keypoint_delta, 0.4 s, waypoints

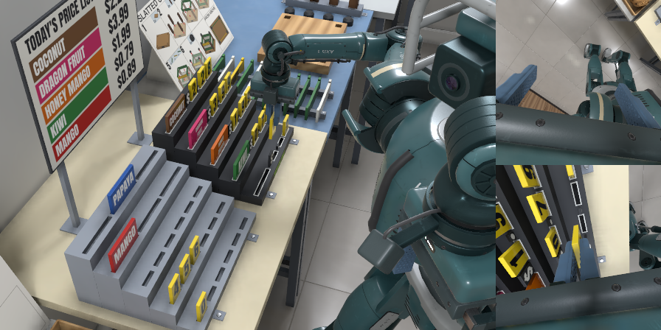R 75 887 1161, 0 100 0, 95 0 -32, 7. L 182 483 326, 0 100 0, -21 0 98, 110. Base. Camera 1025, 1 67 74, 100 -1 0

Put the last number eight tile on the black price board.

R525543550508500498495501502 L500500500 B500500500
